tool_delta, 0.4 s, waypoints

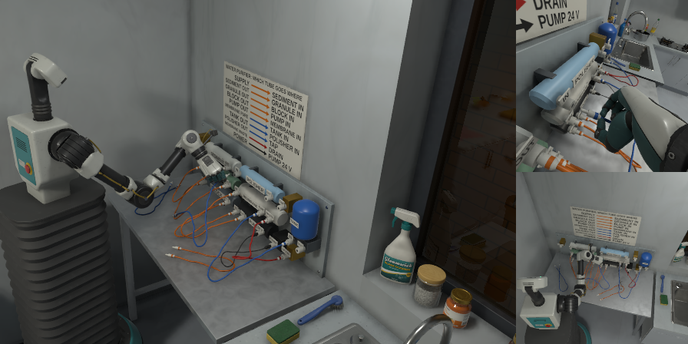R -111 909 1760, 34 91 24, 56 1 -83, 0, tips 17 36 107, 19 53 108, 7 45 63, -10 43 56, -22 42 51. Base. Camera 1970, 2 44 90, 100 -5 0

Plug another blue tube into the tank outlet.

R479485425520530496500t501508495i502493496m500499501r500500500l501499500 B500500500
